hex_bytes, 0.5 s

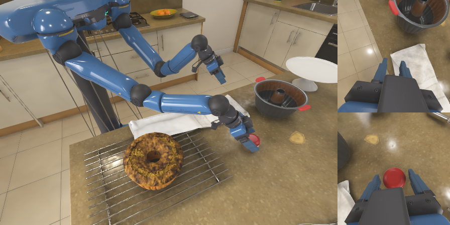R 310 558 415, 69 71 -14, -19 0 -98, 80. L 258 492 754, 59 81 -9, -14 0 -99, 36. Camera 614, -3 69 72, 100 4 0

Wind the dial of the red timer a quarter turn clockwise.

7FD80E7FBA678025A62738008018008008008009E4
